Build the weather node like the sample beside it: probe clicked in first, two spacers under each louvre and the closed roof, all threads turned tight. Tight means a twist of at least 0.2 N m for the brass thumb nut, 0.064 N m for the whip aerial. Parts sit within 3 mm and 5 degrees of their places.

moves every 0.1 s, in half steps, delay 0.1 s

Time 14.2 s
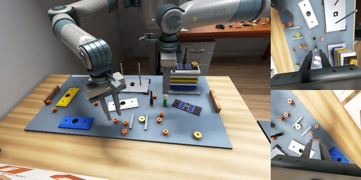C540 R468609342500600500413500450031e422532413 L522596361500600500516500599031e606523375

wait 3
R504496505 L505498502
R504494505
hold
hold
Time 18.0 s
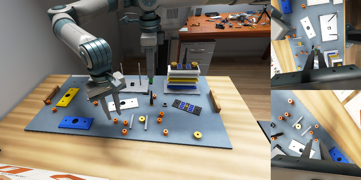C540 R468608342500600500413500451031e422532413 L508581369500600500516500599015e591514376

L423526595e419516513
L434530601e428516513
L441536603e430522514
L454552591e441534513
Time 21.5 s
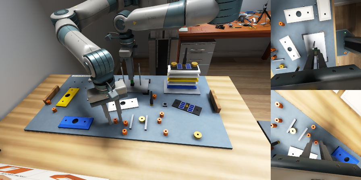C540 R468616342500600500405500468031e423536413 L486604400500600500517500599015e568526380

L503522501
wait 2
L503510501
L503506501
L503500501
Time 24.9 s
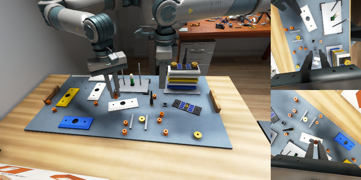C540 R470596360500600499405500468015e411525422 L520592362500600500517500599028e605520375

R509456572
R509454572
R510454569501498502500e480474521
R510456569e482470520
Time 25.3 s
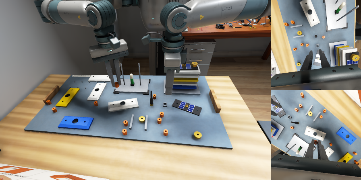C540 R472589371500600499406500467015e407522426 L524594357500600500517500599028e608522375

R510458569
R511458571
R509458572
R510460569502498499500
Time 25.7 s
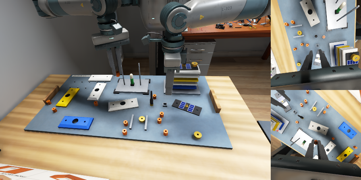C540 R473583381499600499406499466015e403517430 L525594357500600500517500599028e608521375

R509466567
R510474563
R509480561
R508488553
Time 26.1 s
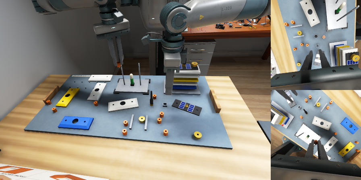C540 R474577392500600499406500466015e401514434 L524594357500600500517500599028e608521375

R507496545
R506504536
R505508530
R504506522
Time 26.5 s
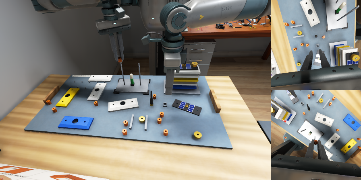C540 R475576399500600500406500466015e399514436 L524594357500600500517500599028e608521375

hold
hold
R503498503
hold
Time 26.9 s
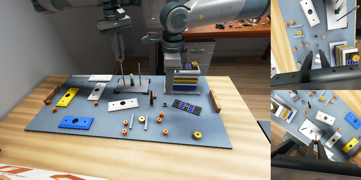C540 R475577402500600500406500465015e398514436 L524594357500600500517500599028e608521375

hold
R503504501500498500500
R502508499
R502512499
R503514501
R503516501
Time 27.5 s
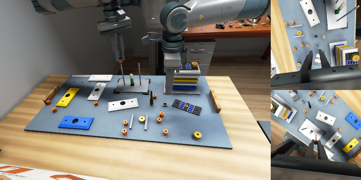C540 R475579401500600500406500465015e398515436 L524594357500600500517500599028e608521375

R501520504
R501528502
R501538502
R503560501
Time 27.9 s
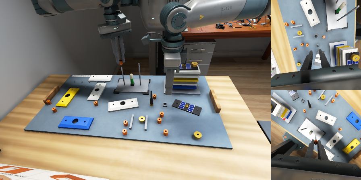C540 R475582401500600500406500465015e398517436 L524594357500600500517500599028e608521375

R503582501
R503606501e501558497
R503620501e500566500
R503614501e504562499
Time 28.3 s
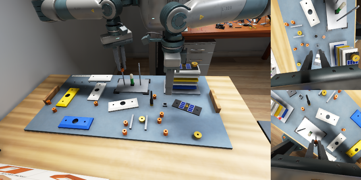C540 R475593401500600500406500465015e398524436 L524594357500600500517500599028e608521375

R503596503e506554498
R503568503
R503544501
R503526501
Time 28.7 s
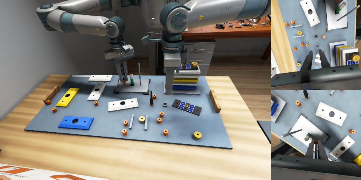C540 R475610401500600500406500465015e399532436 L524595357500600500517500599028e608521375

R503514501
hold
hold
hold
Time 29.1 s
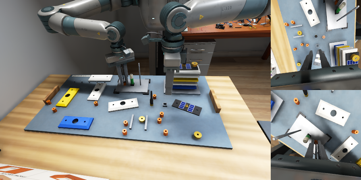C540 R475613401500600500406500465015e399534436 L524594357500600500517500599028e608521375

R501502502500500500513 L495506510500488500496
L487514522500476500500
R501500502 L476524537500462500500
R501492502 L467530547500452500500
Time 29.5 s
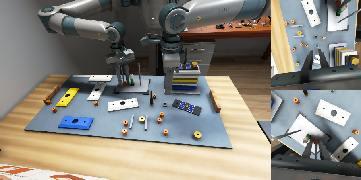C540 R475614401500600500406500465028e399535436 L523596359500600500510500600024e607522375

R503468501 L464536555500444500500
R503436501 L463538558500442500500
R503398501 L464536555500444500500
R503372503 L466534550500448500500
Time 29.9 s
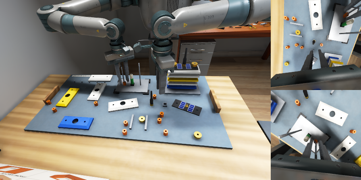C540 R475609401500600500406500465028e399533436 L517602367500600500480500598024e603525374

R503354503e498416501 L473536541501458502500e473520502
R501350502 L481536529501468502500e479524502
R497358493500496500500 L490526519
R490376476500488500540 L497514510
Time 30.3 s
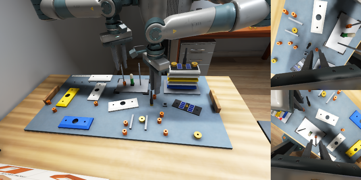C540 R475587401500600499407500465028e398521436 L513607373500600500459500591024e598529375

R475416441500474500540
R457458412501460502538
R442504392501452502500 L501498502500500500500
R436540387501450502500
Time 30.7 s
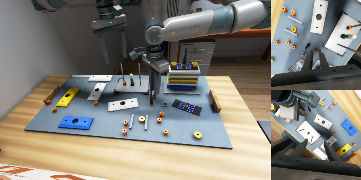C540 R471574392500600500413500452073e398513436 L513609374500600500457500590024e597530375

R433560391498450501500e508540486 L503498501
R429570397498450501500e509536486
R425572403498450501500
R421574404496450501500
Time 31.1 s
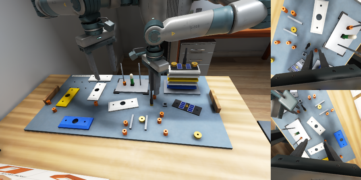C540 R461581376501600501427501432073e399518434 L512609373500600500457500590024e597530375

R417574408496450501500
R413574410496450501500
R408574414497450503500
R405574417497450503500
